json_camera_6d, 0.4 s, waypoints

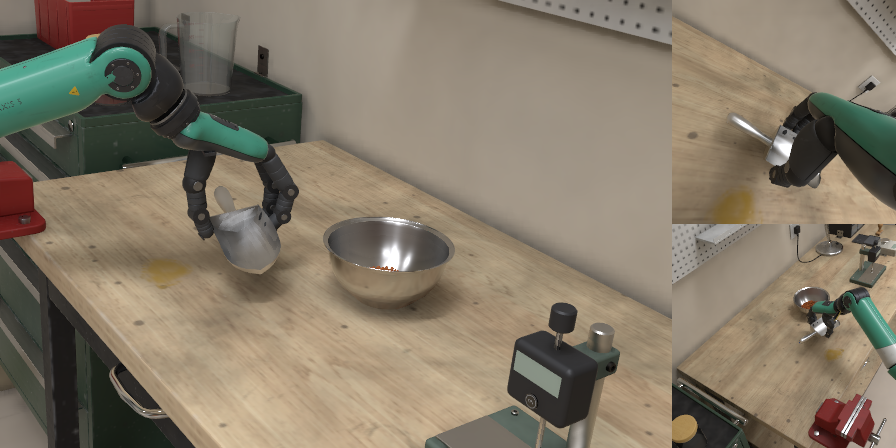R -129 -5 1235, 3 91 42, 94 -16 29, 64, tips 22 14 153, 30 98 155, 6 99 154. Camera 561, 7 -92 -39
{"arm": {"position": [-0.129, -0.005, 1.235], "rotation": [-0.331, -0.391, 0.859, 0.943, -0.164, 0.289], "gripper": 0.064, "thumb": [0.022, 0.014, 0.153], "index": [0.030, 0.098, 0.155], "middle": [0.006, 0.099, 0.154]}}

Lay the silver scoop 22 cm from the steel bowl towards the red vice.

{"arm": {"position": [-0.089, -0.035, 1.329], "rotation": [-0.417, -0.385, 0.823, 0.908, -0.200, 0.367], "gripper": 0.049, "thumb": [0.022, 0.026, 0.152], "index": [0.030, 0.089, 0.154], "middle": [0.006, 0.094, 0.154]}}
